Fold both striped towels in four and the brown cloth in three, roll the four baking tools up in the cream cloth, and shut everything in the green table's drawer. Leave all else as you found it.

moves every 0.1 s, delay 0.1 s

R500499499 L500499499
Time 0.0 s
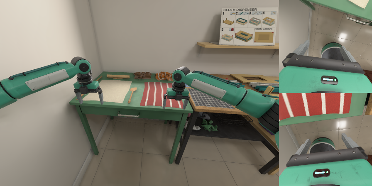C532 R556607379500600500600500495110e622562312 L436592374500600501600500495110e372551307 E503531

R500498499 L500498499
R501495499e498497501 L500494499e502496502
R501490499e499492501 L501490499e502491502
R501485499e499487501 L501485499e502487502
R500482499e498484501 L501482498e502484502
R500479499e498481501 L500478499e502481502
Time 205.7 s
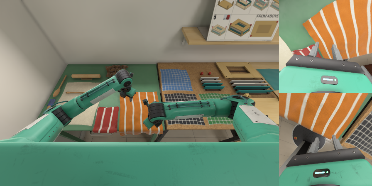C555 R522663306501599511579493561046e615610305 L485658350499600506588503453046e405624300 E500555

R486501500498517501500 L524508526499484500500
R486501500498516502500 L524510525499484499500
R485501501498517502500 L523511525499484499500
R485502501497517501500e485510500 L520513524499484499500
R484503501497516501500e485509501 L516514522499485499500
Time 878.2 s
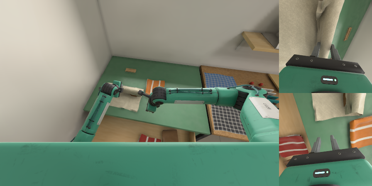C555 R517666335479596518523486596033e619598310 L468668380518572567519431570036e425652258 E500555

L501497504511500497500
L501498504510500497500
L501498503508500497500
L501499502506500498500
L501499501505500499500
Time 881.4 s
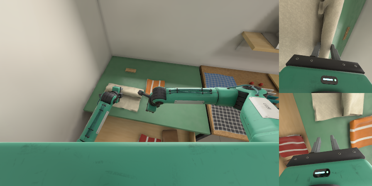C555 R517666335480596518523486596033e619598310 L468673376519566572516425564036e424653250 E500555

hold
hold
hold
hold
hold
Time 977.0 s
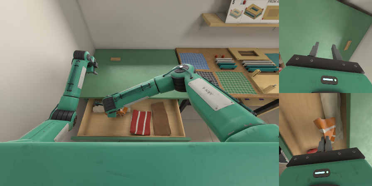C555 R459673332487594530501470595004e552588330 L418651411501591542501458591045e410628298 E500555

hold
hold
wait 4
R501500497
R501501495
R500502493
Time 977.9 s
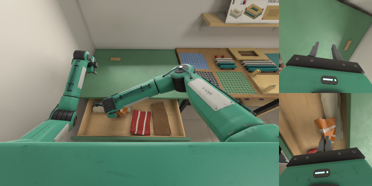C555 R460673331487594531501469595004e552588330 L418651411501591542501458591045e410628298 E500555

R500503492
R501504490
R501505488500499501500
R501505488
R501505488501500501500
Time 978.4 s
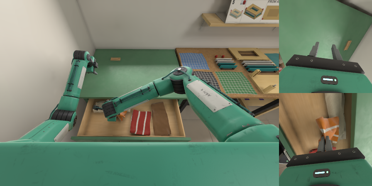C555 R459676327486594531501469595004e552590329 L418651411501591542501458591045e410628298 E500555

R500506488
R500507488
R501507489
R501507489
R501508490
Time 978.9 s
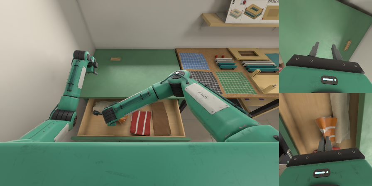C555 R459680321486594532501468595004e550594327 L418651411501591542501458591045e410628298 E500555

R501509490499500500500e496504497
R501509490
R500509490
R501509491499500500500
R501509492
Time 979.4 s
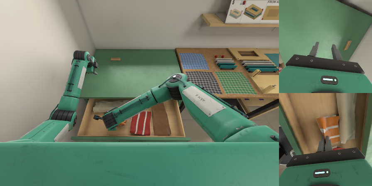C555 R459685317486594531501469595004e549597326 L418651411501591542501458591045e410628298 E500555

R501510492499500500500
R500510492
R501509493
R501507494499500500500
R501505496
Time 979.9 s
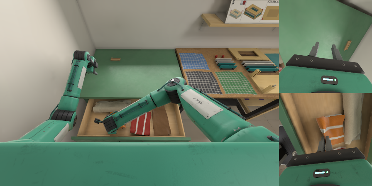C555 R459691313486595530501470596004e548601323 L418651411501591542501458591045e410628298 E500555

R501504497
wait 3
R501499499
hold
R501500497
R501502496499500500500
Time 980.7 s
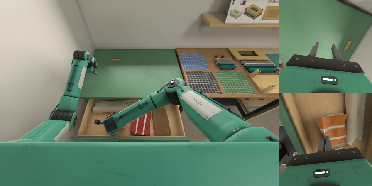C555 R459692312486595529501471596004e548603322 L418651411501591542501458591045e410628298 E500555

R500503495498500500500
R500504496498500500500
R501504495498500501500
R501504495498500501500
R501504495497500500500
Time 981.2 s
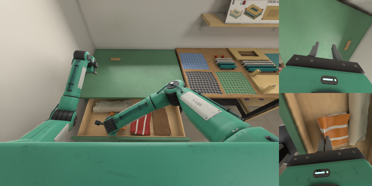C555 R459694310486596526501474596004e548604322 L418651411501591542501458591045e411628298 E500555

R501504495
R501504495498500500500
R501505496498500500500
R501505497498500500500
R500504497498500500500
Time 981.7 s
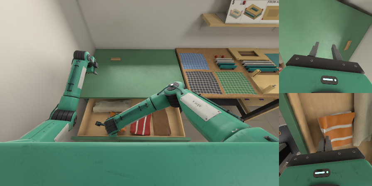C555 R459697308486597522501478598004e548606320 L418651411501591542501458591045e410628298 E500555

R501504496498500500500
R501505496e499501500
R501505496499500501500e499501500
R500504497498500501500
R501504497498500500500
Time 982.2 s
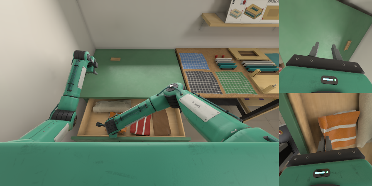C555 R459700307486597519501481598004e548607320 L418651411501591542501458591045e410628298 E500555

R501505497
R501505497499500500500
R501505498
R501504498499500500500
R500502498
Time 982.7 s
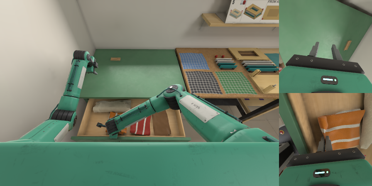C555 R459703306486598517501483599004e548609319 L418651411501591542501458591045e410628298 E500555

R500500499499500500500
hold
hold
hold
R501500499500500500520
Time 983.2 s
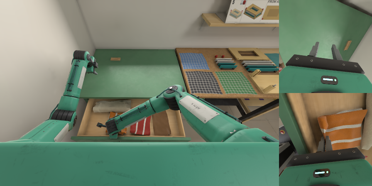C555 R459703306486598516501484599004e548609319 L418651411501591542501458591045e410628298 E500555

R501501499
R501501498
R501501498
R501501498
R501501499
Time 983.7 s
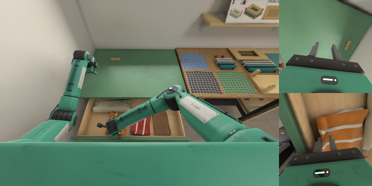C555 R459704305486598516501484599024e548610318 L418651411501591542501458591045e410628298 E500555

R500501499
R500501499
R501500498
hold
hold
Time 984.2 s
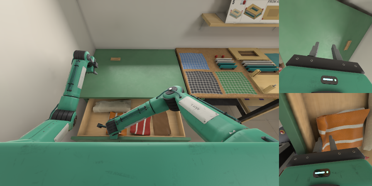C555 R459705305486598516501484599024e547610318 L418651411501591542501458591045e410628298 E500555

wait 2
R501497499
R501494499
R500490499
R500487499
R501485499
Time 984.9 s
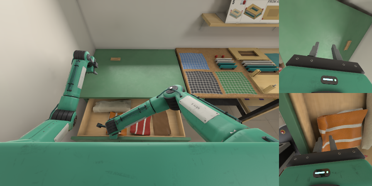C555 R459702305486598515501485599024e548609319 L418651411501591542501458591045e410628298 E500555

R501483499
R500482497
R501482497e500489506
R501482497501500500500
R502482497
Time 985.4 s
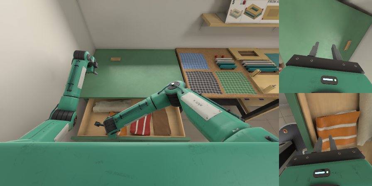C555 R459693304486598516501484599024e549604322 L418651411501591542501458591045e410628298 E500555

R503482496501500500500
R504482497
R505483496501500500500
R506484496502500500500
R506485496
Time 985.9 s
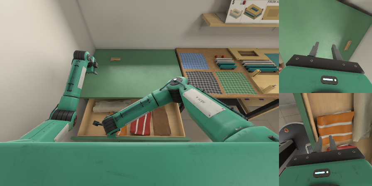C555 R461685302486597518501482598024e550601324 L418651411501591542501458591045e410628298 E500555

R505487497
R504491498
R503494498501500500500
R502496498
hold
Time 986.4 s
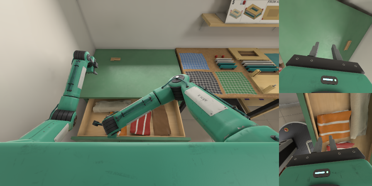C555 R463680301486597520501480598024e552598325 L418651411501591542501458591045e410628298 E500555

R501499499
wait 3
R504498497500500500508
R508497495
R512496492501500499500e504496503
R514496489e503495503
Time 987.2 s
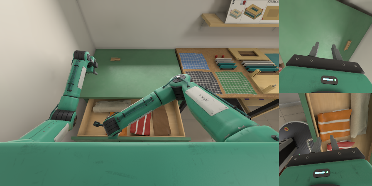C555 R465679300486597519501480598032e553598326 L418651411501591542501458591045e410628298 E500555

R517495486501501498500e505498502
R520496483502501497500
R521497481502500497500
R520498481502500497500
R519499481501501497500
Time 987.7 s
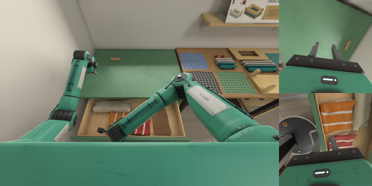C555 R475677292491597523501477597032e555598326 L418650411501591542501458591045e410628298 E500555

R519500479501501497500
R518501479501501498500
R517503478501501497500
R516506478501501497500
R514507478501500497500e495508495
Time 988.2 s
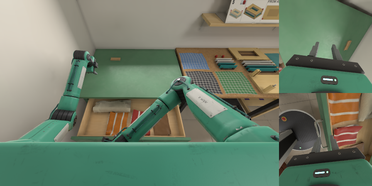C555 R483678282496597525501476597032e556601325 L418651411501591542501458591045e410628298 E500555

R512508480501500497500e495507495
R510507483e496507495
R507505487500501499500
R505503491500501499500
R503502494
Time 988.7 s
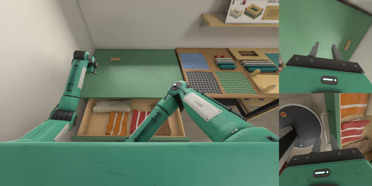C555 R488682273499597526501474597032e553606322 L418651411501591542501458591045e410628298 E500555

hold
hold
hold
R499496503500499501500
R497492507499499503500
R495488511498499506500
